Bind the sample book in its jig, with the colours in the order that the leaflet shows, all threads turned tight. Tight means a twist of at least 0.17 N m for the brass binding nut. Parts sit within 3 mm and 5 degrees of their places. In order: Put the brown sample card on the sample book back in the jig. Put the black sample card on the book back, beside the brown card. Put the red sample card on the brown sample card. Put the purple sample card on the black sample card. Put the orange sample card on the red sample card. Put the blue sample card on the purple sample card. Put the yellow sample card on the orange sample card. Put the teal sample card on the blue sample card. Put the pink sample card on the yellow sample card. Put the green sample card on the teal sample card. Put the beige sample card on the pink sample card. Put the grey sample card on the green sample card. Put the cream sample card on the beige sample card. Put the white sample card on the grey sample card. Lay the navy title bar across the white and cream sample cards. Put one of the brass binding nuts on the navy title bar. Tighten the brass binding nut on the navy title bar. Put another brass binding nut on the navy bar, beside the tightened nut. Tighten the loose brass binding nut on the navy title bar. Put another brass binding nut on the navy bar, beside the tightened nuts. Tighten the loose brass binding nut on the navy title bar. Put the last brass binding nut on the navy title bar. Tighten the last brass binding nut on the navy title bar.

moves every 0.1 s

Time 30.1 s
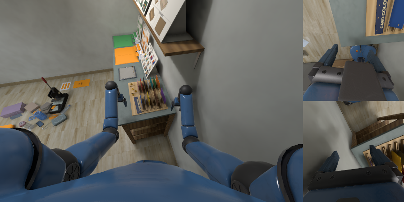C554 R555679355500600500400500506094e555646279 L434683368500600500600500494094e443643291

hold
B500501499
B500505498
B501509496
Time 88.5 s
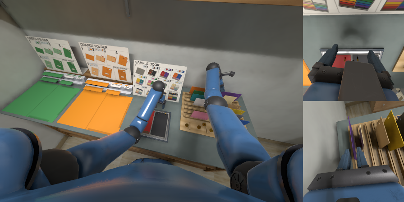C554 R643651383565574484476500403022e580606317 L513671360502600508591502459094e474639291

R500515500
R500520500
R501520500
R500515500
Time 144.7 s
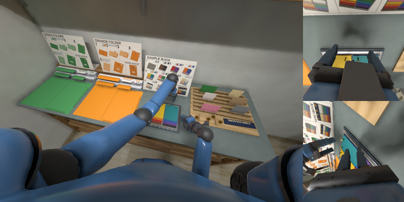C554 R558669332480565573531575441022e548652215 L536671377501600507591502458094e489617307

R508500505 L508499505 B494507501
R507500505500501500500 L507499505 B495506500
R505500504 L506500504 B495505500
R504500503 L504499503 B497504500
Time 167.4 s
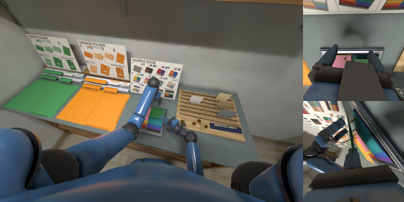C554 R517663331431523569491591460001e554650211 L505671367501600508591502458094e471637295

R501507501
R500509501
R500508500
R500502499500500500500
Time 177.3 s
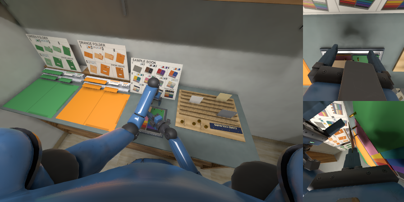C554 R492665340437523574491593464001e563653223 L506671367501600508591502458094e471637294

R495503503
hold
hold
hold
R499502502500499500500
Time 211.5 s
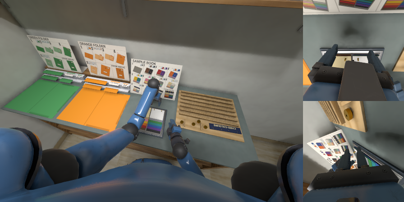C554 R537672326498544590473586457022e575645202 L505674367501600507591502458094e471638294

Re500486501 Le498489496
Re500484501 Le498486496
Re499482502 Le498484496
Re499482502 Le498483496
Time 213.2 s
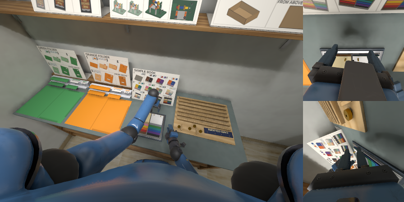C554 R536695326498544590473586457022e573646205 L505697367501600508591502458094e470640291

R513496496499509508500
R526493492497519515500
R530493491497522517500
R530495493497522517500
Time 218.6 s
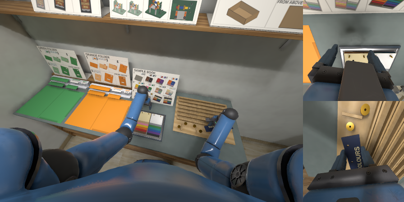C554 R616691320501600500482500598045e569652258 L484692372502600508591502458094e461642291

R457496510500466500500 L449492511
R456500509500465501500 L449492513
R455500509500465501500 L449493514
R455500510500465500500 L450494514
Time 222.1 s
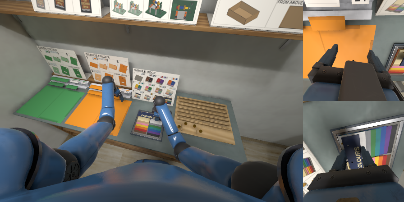C554 R514695346500600500477500403045e543648272 L425684387501600508591502458094e438634304

R504506514 L500500500
R502506509
R501506503
R500506500
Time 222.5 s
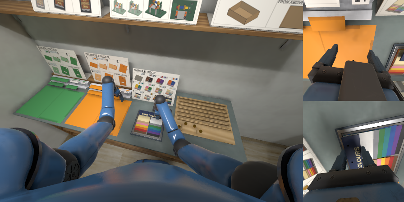C554 R515698350500600500477500403045e542647275 L425684386501600508591502458094e438634303

R500507499
R500508499
R500508500
hold
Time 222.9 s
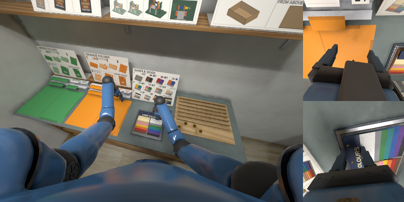C554 R515701350500600500477500403045e542647275 L425684387501600508591502458094e438634304

R500501500
hold
hold
R500499500500500500511
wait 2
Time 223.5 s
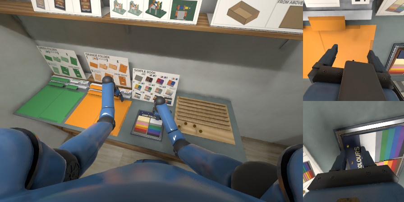C554 R515702350500600500477500403045e542647275 L425684387501600508591502458094e438634304

hold
hold
hold
R500498499500499500485
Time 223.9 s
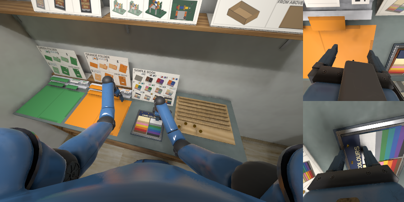C554 R515701350500600500478500403056e542647275 L425684387501600508591502458094e438634304

R500487499500493500500
R502477499500487500500
R512477495500486500500
R524482490500489500500
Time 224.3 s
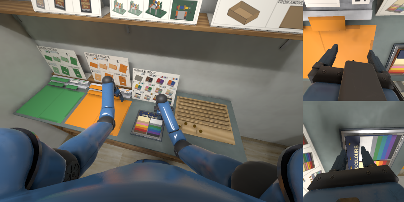C554 R519693348500600500495500400041e544647274 L425684387502600508591502458094e438634304

R535491486500491500500
R543498484500493499500
R545502483500495499500
R545502482500495500500
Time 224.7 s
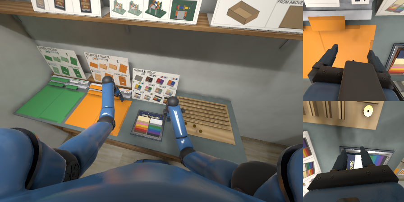C554 R535692342500600501504501400041e550651265 L425684387501600508591502458094e438634304

R545501482499495500500
R544501483499496499500
R544502483500497499500
R545502482500498499500
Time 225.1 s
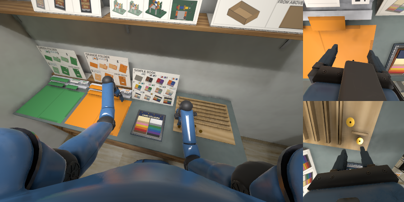C554 R555692334500600500511500401041e555653256 L425684387502600508591502458094e438634304

R545503482500498499500
R544505483
R538510486500499500500
R530513489500498500500
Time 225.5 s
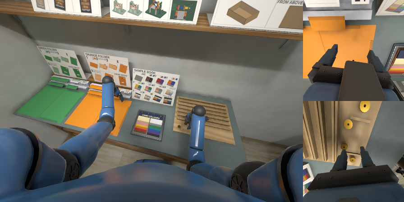C554 R575696326499600501514501401041e557654250 L425684387501600508591502458094e438634304

R521511492
R514506495
R507503497
hold
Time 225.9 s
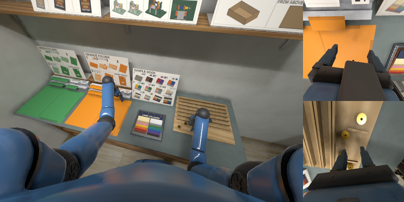C554 R580698324500600501514501401041e558655249 L425684387501600508591502458094e438634304

hold
hold
R500498500500521499500
R500497500500542499500
R500496500500548500500
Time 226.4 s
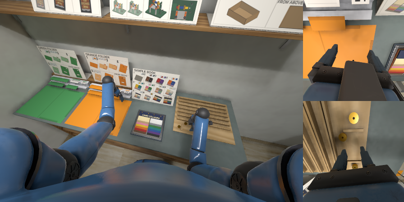C554 R580698324501600500483501402041e558655249 L425684387501600508591502458094e438634304

R500496500500549500500
R500496500500549500500
R500496500500545500500
R500497500500528500500
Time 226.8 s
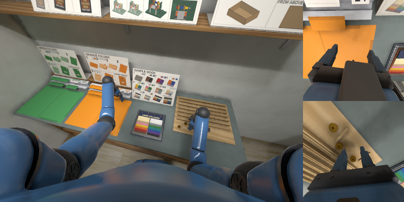C554 R580696324501600500421501438041e558654249 L425684387501600508591502458094e438634304

hold
hold
hold
R496501507500522500493
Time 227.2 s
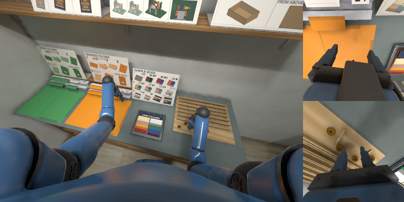C554 R580696324501600500417501445041e558654249 L425684387501600508591502458094e438634304

R491501515500545500500
R490501518500552500500
R490502517501551500500
R492504514501546501500
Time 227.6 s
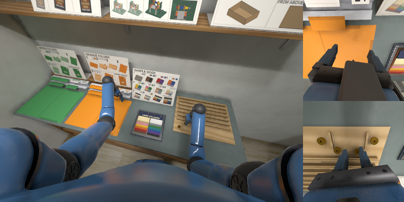C554 R576697331501600500401501515034e559654255 L425684387501600508591502458094e438634304

R494505510500540501500
R496504507500529500500
R497503504500518500500
R499501502501509500500
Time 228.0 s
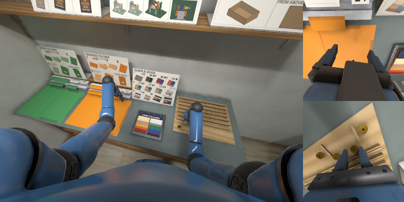C554 R574699335500600499418501558034e559653258 L425684387501600508591502458094e438634304

hold
R500500500
hold
R500501500
R500506500
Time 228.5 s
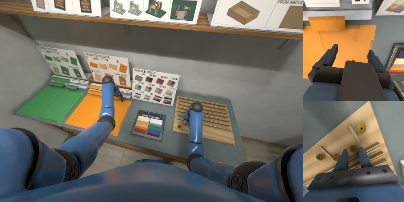C554 R574699335500600500420500560034e559653258 L425684387501600508591502458094e438634304

R500512499
R499515499
R499514500
R500508500
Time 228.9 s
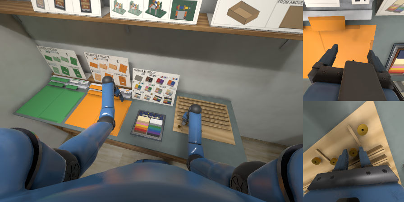C554 R574705335500600500420500560034e559653257 L425684387501600508591502458094e438634304

hold
hold
R500499500500500500478
hold
hold
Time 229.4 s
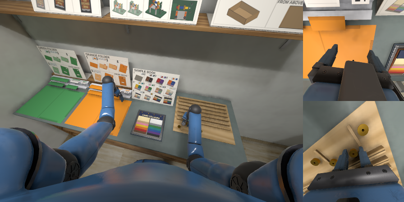C554 R574706335500600500420500560029e559653257 L425684387501600508591502458094e438634304

hold
hold
hold
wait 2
R500480500500483501500
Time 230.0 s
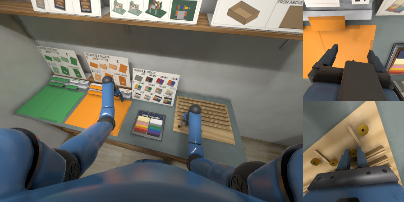C554 R574705335500600500417500556024e559653257 L425684387501600508591502458094e438634304

R497462501500465501500
R486463503500456500500
R473473506499452499500
R464485510499450500500
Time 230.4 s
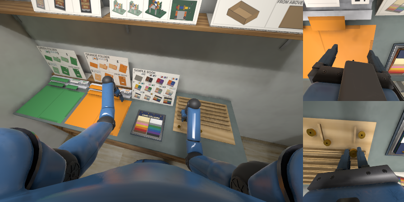C554 R566690338501600500400501491024e558653260 L425684387501600508591502458094e438634304

R459495511500449501500
R457499512500448501500
R457499512500448500500
R457499511500449501500
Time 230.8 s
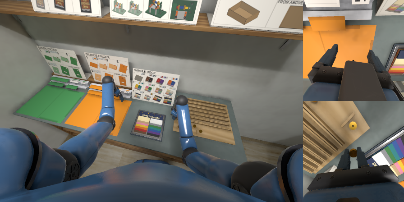C554 R547690343501600499438500422024e554651265 L425684387501600508591502458094e438634304

R457499511501450501500
R457499511501450501500
R457499511500450501500
R457499512500450501500
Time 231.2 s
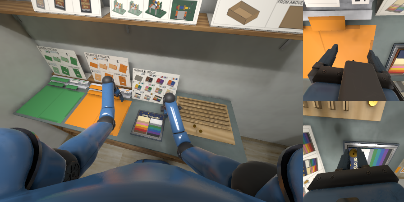C554 R527690348500600499511499401024e548649272 L425684387501600508591502458094e438634304

R457500512500451500500
R457500511500451500500
R457499511501452501500
R458498511501453501500
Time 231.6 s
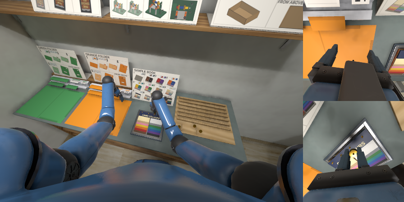C554 R510690353500600500570499428024e539644279 L425684387501600508591502458094e438634304

R458499511500453501500
R457500511500453501500
R457500512500453501500
R457500512501453501500
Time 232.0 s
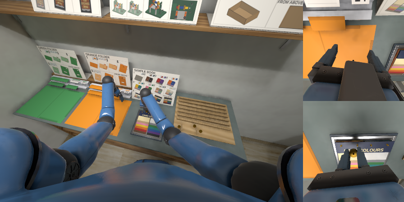C554 R491690358500600499600500493024e529636288 L425684387501600508591502458094e438634304

R460501511501457501500
R476502506500474500500
R493503501
R501503500501499501500
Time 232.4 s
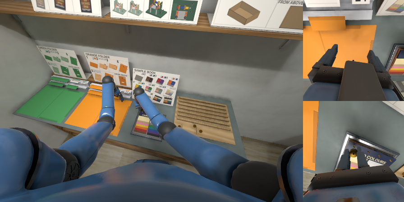C554 R480692361500600499594500534024e522630293 L425684387502600508591502458094e438634304

R502503500
hold
hold
hold
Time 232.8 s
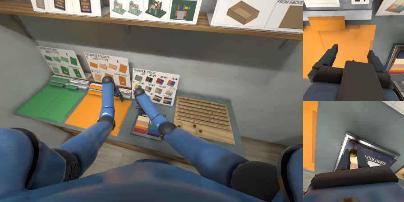C554 R480692361500600500594500534024e522630293 L425684387501600508591502458094e438634304

R500506500
R500513501
R500513501
R500510500
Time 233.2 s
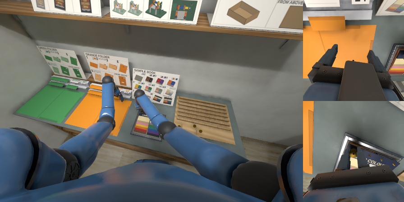C554 R480697361500600500594500534024e522629294 L425684387501600508591502458094e438634304

R500507500
R500505500
hold
hold
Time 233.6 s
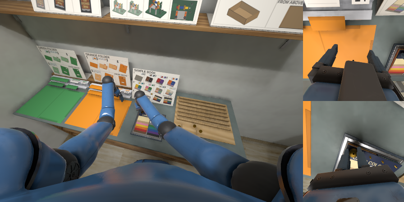C554 R480699361500600500594500534024e522629294 L425684387501600508591502458094e438634304

hold
R500500500
R500501500500504500500
R500501500500523500500
R500501500500544500500
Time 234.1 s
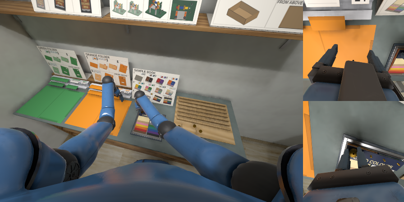C554 R480699362500600500598500519024e521629294 L425684387501600508591502458094e438634304

R500501500500553500500
R500502500500554500500
R500502500500554500500
R500502500500554500500
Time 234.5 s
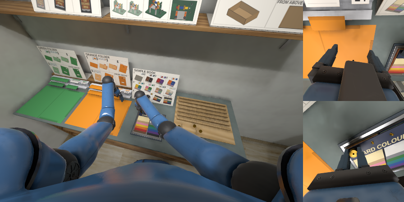C554 R480699362500600500581500441024e522629294 L425684387501600508591502458094e438634304

R500502500500555500500
R500502500499555500500
R500502500499554500500
R500502500500554500500
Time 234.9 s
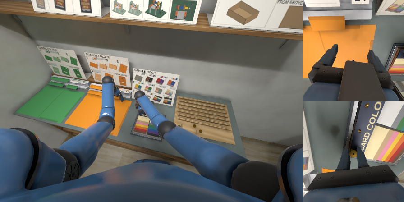C554 R480699362500600500520500402024e522629294 L425684387501600508591502458094e438634304

R500502500500554500500
R500502500499554500500
R500502500499555500500
R500502500500555500500
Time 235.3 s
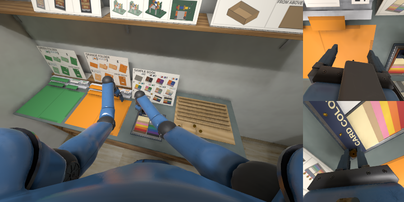C554 R480700362500600500433500426024e522629294 L425684387501600508591502458094e438634304

R500502500500554500500
R500502500499554500500
R500502500499554500500
R500502500500554500500
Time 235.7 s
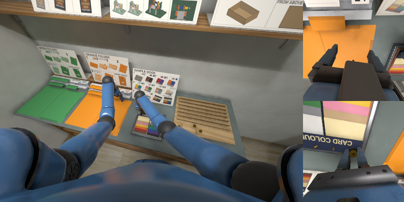C554 R480700362500600500400500500024e522629294 L425684387501600508591502458094e438634304

R500502500500555500500
R500502500500555500500
R500502500500554500500
R500502500500554500500
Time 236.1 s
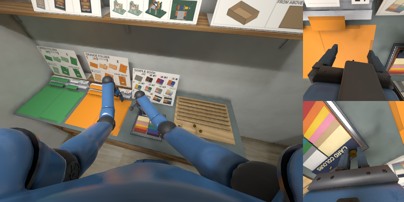C554 R480700362500600500426500568024e522629294 L425684387501600508591502458094e438634304

R500502500499554500500
R500502500499555500500
R500502500500555499500
R500502500500554499500
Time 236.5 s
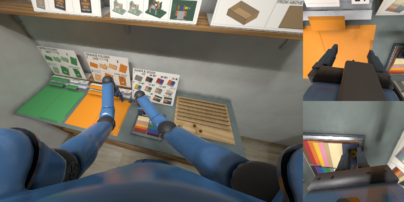C554 R480700362500600500511500599024e521629294 L425684387501600508591502458094e438634304

R500502500500554500500
R500502500500550500500
R500502500500531500500
R500502500500511500500
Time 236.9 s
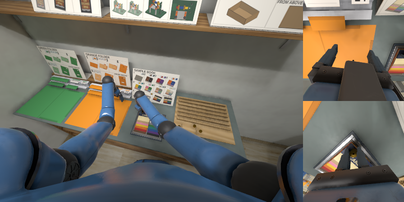C554 R480700362500600500571500570024e521629294 L425684387501600508591502458094e438634304

hold
hold
R500502500500499500510
R500502500500499500509
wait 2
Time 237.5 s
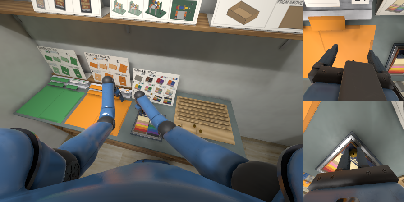C554 R480700362500600500573500569024e521629294 L425684387501600508591502458094e438634304

hold
hold
R500499499500496500500
R500499499500477500500
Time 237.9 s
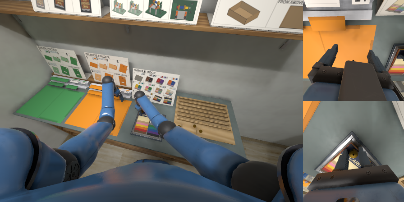C554 R480700361500600500571500571033e522629294 L425684386501600508591502458094e438634304

R500500499500456500500
R500500500500447500500
R500500500500445500500
R500499500500445500500
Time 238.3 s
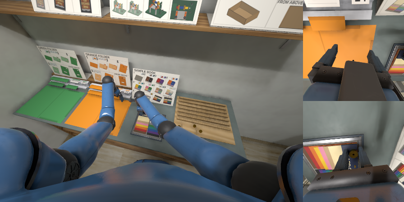C554 R480700361500600500503500600033e521629294 L425684387501600508591502458094e438634304

R500499500500445500500
R500500500500445501500
R500500500500446501500
R500499499500446500500
